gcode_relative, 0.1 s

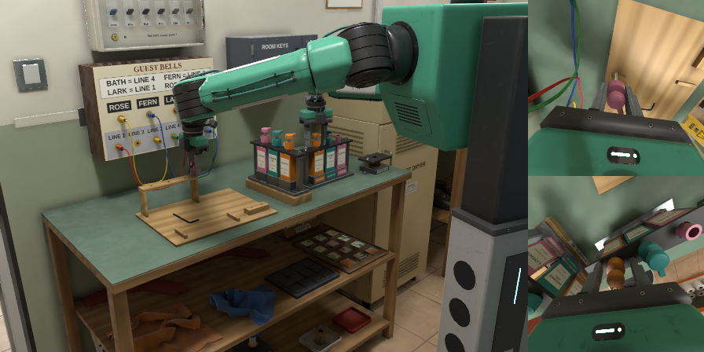R 645 69 160, 0 0 -100, 1 -100 0, 52. L 648 515 115, 0 3 -100, -95 -33 -1, 31. Base. Camera -809 821 594, 88 -33 -32, -36 -93 -2

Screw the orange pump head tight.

T1 G91 G1 X0.2 Y0.0 Z4.5
T2 G91 G1 X0.4 Y-1.1 Z1.7 A0.0 B0.0 C0.0 S0.4
